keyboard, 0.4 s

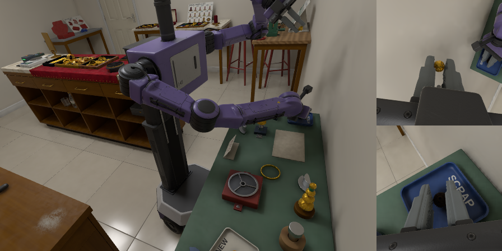R 445 549 762, 57 63 53, 69 0 -73, 22. L 370 180 778, 57 62 -55, -63 75 19, 16. Base. Camera 578, -7 58 81, 99 13 0

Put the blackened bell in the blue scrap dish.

R> f2 x2 L> x4
